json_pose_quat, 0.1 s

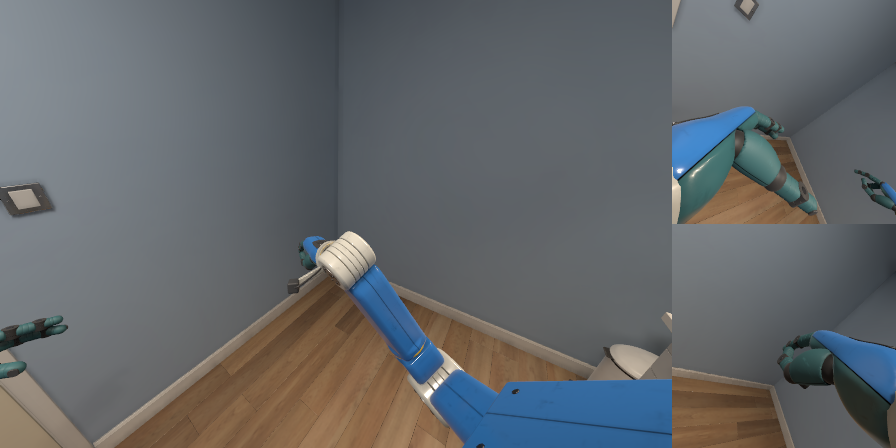R 582 -179 316, 42 -1 -91, 90 -9 42, 0, tips 32 78 95, 28 110 122, 6 40 64. L 510 251 367, 18 -98 -13, -95 -20 24, 96, tips 15 12 123, 21 -106 124, 4 -106 125. Base. Camera 137 -37 649, 83 -39 -41, -42 -91 0
{"right": {"position": [0.582, -0.179, 0.316], "rotation": [0.149, 0.722, 0.658, 0.155], "gripper": 0.000, "thumb": [0.032, 0.078, 0.095], "index": [0.028, 0.110, 0.122], "middle": [0.006, 0.040, 0.064]}, "left": {"position": [0.510, 0.251, 0.367], "rotation": [0.481, 0.633, -0.409, 0.449], "gripper": 0.096, "thumb": [0.015, 0.012, 0.123], "index": [0.021, -0.106, 0.124], "middle": [0.004, -0.106, 0.125]}, "base": [0.000, 0.000, 0.000]}

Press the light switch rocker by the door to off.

{"right": {"rotation": [0.149, 0.722, 0.658, 0.156], "thumb": [0.033, 0.078, 0.094]}, "left": {"rotation": [0.480, 0.633, -0.409, 0.449]}, "base": [0.000, 0.004, 0.070]}
